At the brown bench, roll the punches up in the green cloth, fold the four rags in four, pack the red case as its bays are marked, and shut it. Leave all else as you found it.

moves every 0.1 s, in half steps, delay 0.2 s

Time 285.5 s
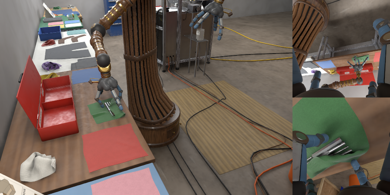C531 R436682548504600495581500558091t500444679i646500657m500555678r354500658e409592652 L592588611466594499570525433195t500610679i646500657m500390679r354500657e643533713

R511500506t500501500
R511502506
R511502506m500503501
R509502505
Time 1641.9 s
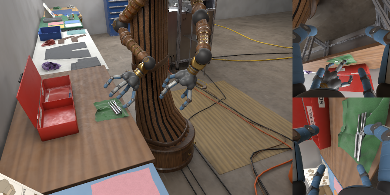C531 R448662534427560466568557453147t500416679i585500679m500583679r415500679e451581642 L533656518450586509547536419159t500589679i590500679m500410679r410500679e584568611

R500504500505500491500t500507500i495500500m500494500r505500500
R500504500504500491500t500507500i495500500m500495500r505500500
R500504500504500491500t500507500i495500500m500495500r505500500
R499504502504500491500t500506500i495500500m500495500r505500500
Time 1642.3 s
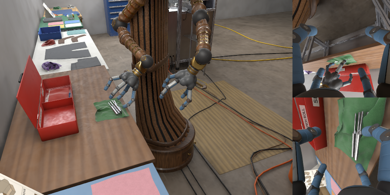C531 R448663533432566469572553456135t500423679i579500679m500577679r421500679e450580641 L533656518450586509547536419159t500589679i590500679m500410679r410500679e584568611

R500504500504498491500t500503500i495500500m500495500r505500500
R500504500504498489500t500504500i495500500m500495500r505500500
R500504500504500489500t500505500i495500500m500495500r505500500
R500504500504500491500t500505500i495500500m500495500r505500500
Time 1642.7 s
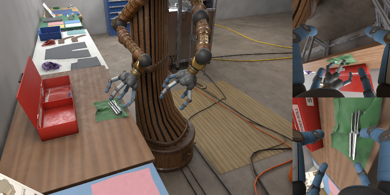C531 R448665533437572470576549457121t500431679i573500679m500571679r427500679e449579642 L533656518450586509547536419159t500589679i590500679m500410679r410500679e584568611

R502508501503500493500t500505500i495500500m500495500r505500500
R502510501503500493500t500505500i495500500m500495500r505500500
R501510503505500493500t500504500i495500500m500495500r505500500
R503510503505500493500t500505500i495500500m500495500r505500500
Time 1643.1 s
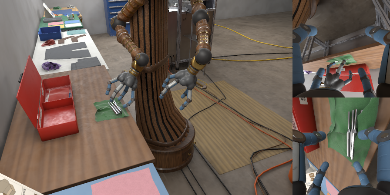C531 R449667533442577473579545459110t500436679i567500679m500566679r433500679e448578641 L533656518450586509547536419159t500589679i590500679m500410679r410500679e584568611

R504510501503500493500i495500500m500495500r505500500
R502510501503500493500t500505500i495500500m500495500r505500500
R502510501503498493500i495500500m500495500r505500500
R504510501502498494500t500505500i495500500m500495500r505500500
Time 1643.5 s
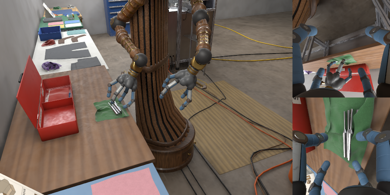C531 R449669533446580475581542460098t500442679i562500679m500560679r439500679e448578641 L533656518450586509547536419159t500589679i590500679m500410679r410500679e584568611

R503512503502500494500i495500500m500495500r505500500
R501512503503500493500i495500500m500496500r505500500
R501510503t500504499i494500499m500495499r505500499
R499508502t500507498i490500498m500491498r509500498
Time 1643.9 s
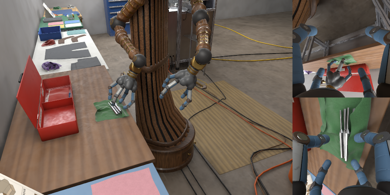C531 R450672532450583476584539461087t500448679i556500679m500554679r444500679e447578640 L533656518450586509547536419159t500589679i590500679m500410679r410500679e584568611

R499508502t500499500i499500500m500500501r501500500
R499508502m500503501
R499508502t500496501m500504501
R499508502
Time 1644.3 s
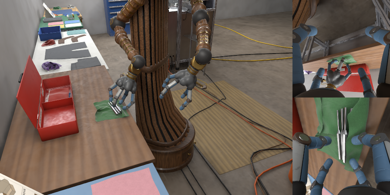C531 R450675532452585477585538462076t500452678i548500678m500548678r451500678e447579639 L533656518450586509547536419159t500589679i590500679m500410679r410500679e584568611

hold
hold
hold
hold
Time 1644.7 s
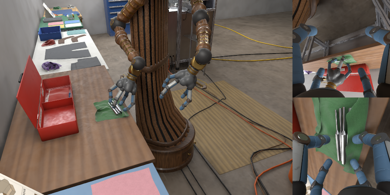C531 R450676532452585477585538462083t500449679i551500679m500551679r449500679e448579639 L533656518450586509547536419159t500589679i590500679m500410679r410500679e584568611

hold
R497500501
R496500500
R494500500
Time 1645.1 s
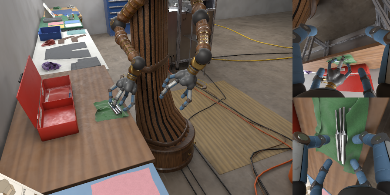C531 R450676532452585477585538462083t500449679i551500679m500552679r449500679e448579639 L533656518450586509547536419159t500589679i590500679m500410679r410500679e584568611

R493500502
R493498502
R496494500
R496492500i500499500
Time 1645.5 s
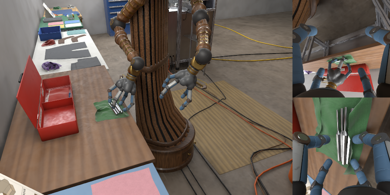C531 R449677532452585477585537462084t500449679i552501679m500552679r449500679e447579639 L533656518450586509547536419159t500589679i590500679m500410679r410500679e584568611

R496492500
R497494501
hold
hold
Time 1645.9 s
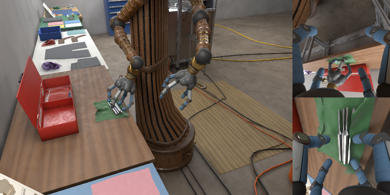C531 R448675532452585477585537462084t500449679i552500679m500552679r449500679e447578639 L533656518450586509547536419159t500589679i590500679m500410679r410500679e584568611

hold
hold
hold
hold
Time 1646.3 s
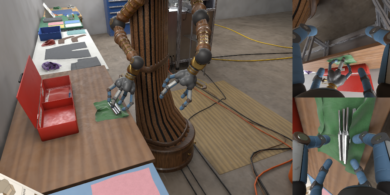C531 R448675532452585477585537462084t500449679i552500679m500552679r449500679e447578639 L533656518450586509547536419159t500589679i590500679m500410679r410500679e584568611

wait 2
R496494500
R494490500
R492488499
R490488498
R487488500
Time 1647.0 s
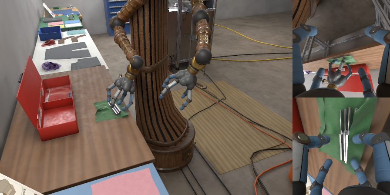C531 R448674531452585477585537462084t500449679i552500679m500552679r449500679e446578639 L533656518450586509547536419159t500589679i590500679m500410679r410500679e584568611

R487488500
R488488498
R488490498
R486494497
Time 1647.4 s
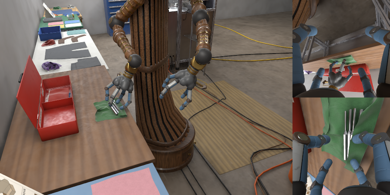C531 R445672531452585477585537462084t500449679i552500679m500552679r449500679e445577639 L533656518450586509547536419159t500589679i590500679m500410679r410500679e584568611

R486496497
R492496499
hold
hold
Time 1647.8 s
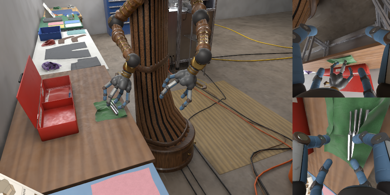C531 R442671530452585477585538462084t500449679i552500679m500552679r449500679e444576639 L533656518450586509547536419159t500589679i590500679m500410679r410500679e584568611

hold
hold
R501494503
R503488503
R503484503
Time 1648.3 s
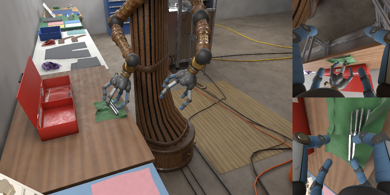C531 R442670529452585477585538462084t500449679i552500679m500552679r449500679e444576639 L533656518450586509547536419159t500589679i590500679m500410679r410500679e584568611

R502484505t500497500i503500500m500503500r497500500
R505488508
R508492512
R508494514t500496500i504500500m500504500r496500500e511506511
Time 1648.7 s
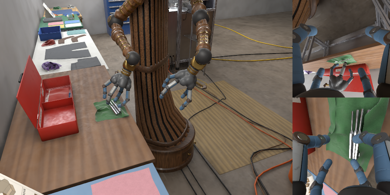C531 R443667530452585477585538462087t500447679i553500679m500553679r447500679e444575639 L533656518450586509547536419159t500589679i590500679m500410679r410500679e584568611

R508494514t500497500i503500500m500503500e518510515
R510494514t500494500i505500500m500505500r494500500e515508512
R510496514t500498500i502500500m500502500r497500500e508502507
R510496514t500494500i506500500m500506500r494500500e502498505
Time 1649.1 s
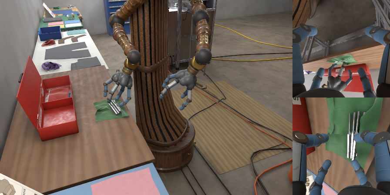C531 R445666532452585477585538462095t500443679i557500679m500557679r443500679e446575642 L533655518450586509547536419159t500589679i590500679m500410679r410500679e584568611

R508494514t500498500i503500500m500503500r497500500
R508494514500502500500t500493500i507500500m500507500r493500500
R510494514t500498500i503500500m500503500r497500500
R510494514t500493500i507500500m500507500r493500500
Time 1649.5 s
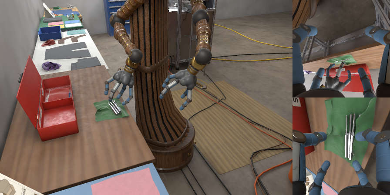C531 R447665535452585477584538462104t500438679i562500679m500562679r438500679e447575645 L533656518450586509547536419159t500589679i590500679m500410679r410500679e584568611

R508496514t500498500i503500500m500503500r498500500
R507500509t500493500i507500500m500507500r493500500
R506502507t500498500i503500500m500503500r497500500
R507504505t500494500i507500500m500507500r493500500
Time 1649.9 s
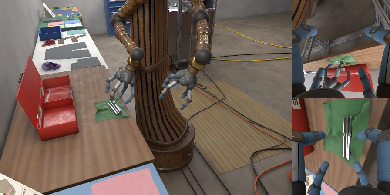C531 R449665537452585477584538461116t500432679i567500679m500567679r433500679e447574646 L533655518450586509547536419159t500589679i590500679m500410679r410500679e584568611

R507504505t500498500i503500500m500503500r497500500
R507504505t500494500i506500500m500506500r494500500
R507504505t500498500i502500500m500502500r498500500
R507504505t500494500i506500500m500506500r494500500
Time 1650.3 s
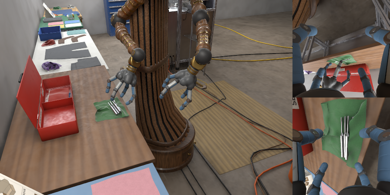C531 R450666538452585477584538461126t500427679i573500679m500573679r427500679e448575647 L533656518450586509547536419159t500589679i590500679m500410679r410500679e584568611

R507504505t500498500i503500500m500503500r497500500
R507504505t500494500i506500500m500506500r494500500
R507504505t500497500i503500500m500503500r497500500
R507504505t500494500i506500500m500506500r494500500
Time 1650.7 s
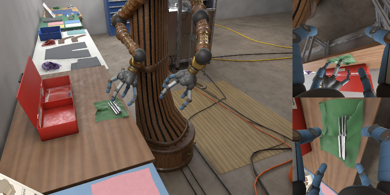C531 R452667539452585478584538461136t500422679i578500679m500578679r422500679e449575647 L533656518450586509547536419159t500589679i590500679m500410679r410500679e584568611

R507506503
R503512503
R497518501
R494522500
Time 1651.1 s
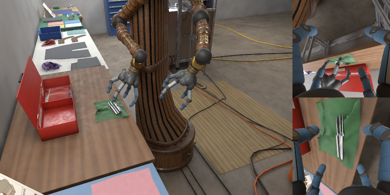C531 R453668539452585477584538461148t500416679i584500679m500584679r416500679e449576646 L533656518450586509547536419159t500589679i590500679m500410679r410500679e584568611

R496520500
R497512503
hold
hold
